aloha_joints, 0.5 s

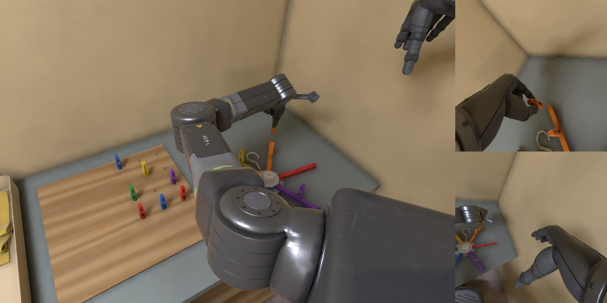R joints 126 9 -82 84 -92 97 -105, 436 44 505, -1 0 -100, 100 0 -1, 96, tips 15 -12 123, 21 106 124, 4 106 125, -13 107 122, -28 104 102. L joints 72 39 -78 71 47 -61 55, 643 288 119, 1 0 -100, -97 -26 -1, 1, tips 15 -34 124, 16 -57 126, 7 -45 63, -10 -43 56, -22 -42 51. Torso joints 388. Base. Camera -176 200 741, 69 21 -69, 33 -94 4
[1.258, 0.681, -1.363, 1.241, 0.814, -1.065, 0.959, 0.01, 0.015, -0.034, 0.124, 0.016, -0.057, 0.126, 0.007, -0.045, 0.063, -0.010, -0.043, 0.056, -0.022, -0.042, 0.051, 2.197, 0.160, -1.438, 1.469, -1.601, 1.702, -1.837, 1.00, 0.015, -0.012, 0.123, 0.021, 0.106, 0.124, 0.004, 0.106, 0.125, -0.013, 0.107, 0.122, -0.028, 0.104, 0.102, 0.388, 0.000, 0.000, 0.000]

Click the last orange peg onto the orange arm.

[1.201, 0.641, -1.365, 1.162, 0.792, -0.973, 0.936, 0.00, 0.017, -0.046, 0.121, 0.018, -0.046, 0.122, 0.006, -0.044, 0.063, -0.011, -0.043, 0.055, -0.021, -0.041, 0.051, 2.197, 0.160, -1.438, 1.469, -1.600, 1.702, -1.837, 1.00, 0.015, -0.012, 0.123, 0.021, 0.106, 0.124, 0.004, 0.106, 0.125, -0.013, 0.107, 0.122, -0.028, 0.104, 0.102, 0.388, 0.000, 0.000, 0.000]
